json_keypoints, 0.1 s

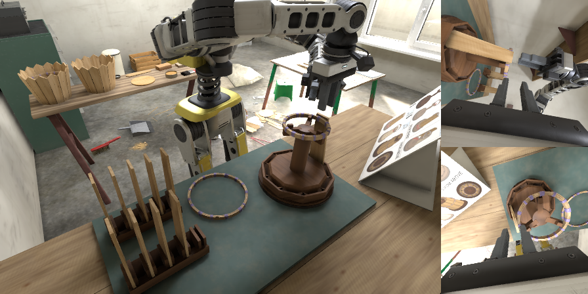R 470 -46 253, 1 3 -100, -22 -98 -3, 24. L 393 37 233, 40 -92 0, 0 0 100, 26. Base. Camera 702 -682 568, -57 57 -59, 72 70 -1
{"right": {"points": [469.1, -50.4, 373.4, 475.2, -24.9, 254.3, 465.5, -67.8, 252.7]}, "left": {"points": [345.1, 147.4, 232.9, 392.9, 37.3, 256.1, 392.9, 37.2, 210.3]}, "base": [0.0, 0.0, 0.000]}

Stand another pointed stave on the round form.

{"right": {"points": [467.4, -61.0, 373.4, 473.4, -35.6, 254.2, 463.8, -78.5, 252.7]}, "left": {"points": [345.5, 147.1, 232.9, 393.2, 37.0, 256.1, 393.2, 36.9, 210.3]}, "base": [-0.2, 0.0, 0.000]}
